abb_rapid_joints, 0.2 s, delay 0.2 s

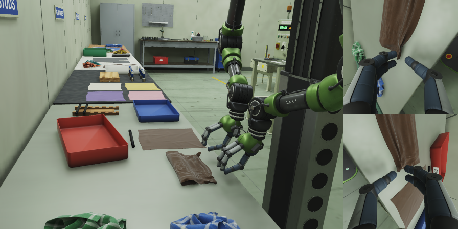R joints -78 -35 102 -8 -61 89, 223 -99 873, 74 -2 -68, 67 -16 73, 16, tips 0 -18 146, 12 16 147, -12 16 146. L joints -76 -32 100 -5 -60 87, 224 83 865, 71 3 -70, -69 -20 -70, 17, tips 0 17 146, 12 -16 146, -12 -16 147. Torso joints 832. Base. Camera 609 937 1316, -21 -93 -29, -98 21 4
T_ROB_R: MoveAbsJ [-78.1,-34.6,101.6,-7.7,-60.7,88.8], vmax, fine, tool0;
T_ROB_R: g_MoveTo 16.5;
T_ROB_R: Set_thumb [0.0,-17.5,145.6];
T_ROB_R: Set_index [11.5,15.9,146.6];
T_ROB_R: Set_middle [-11.5,16.2,146.5];
T_ROB_L: MoveAbsJ [-75.6,-32.2,99.8,-4.8,-60.2,87.4], vmax, fine, tool0;
T_ROB_L: g_MoveTo 16.5;
T_ROB_L: Set_thumb [0.0,17.4,145.8];
T_ROB_L: Set_index [11.5,-16.1,146.4];
T_ROB_L: Set_middle [-11.5,-16.3,146.6];
Set_torso [831.7];
Set_base [0.0,0.0,0.0];

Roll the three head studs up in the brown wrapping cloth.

T_ROB_R: MoveAbsJ [-70.7,-28.1,100.9,-12.5,-67.2,78.6], vmax, fine, tool0;
T_ROB_R: g_MoveTo 16.1;
T_ROB_R: Set_thumb [0.0,-17.7,145.7];
T_ROB_R: Set_index [11.5,16.7,146.7];
T_ROB_R: Set_middle [-11.5,15.9,146.3];
T_ROB_L: MoveAbsJ [-58.8,-41.2,114.5,1.0,-65.5,74.6], vmax, fine, tool0;
T_ROB_L: g_MoveTo 16.6;
T_ROB_L: Set_thumb [0.0,17.3,145.8];
T_ROB_L: Set_index [11.5,-16.9,146.7];
T_ROB_L: Set_middle [-11.5,-16.5,146.7];
Set_base [0.0,0.2,0.0];
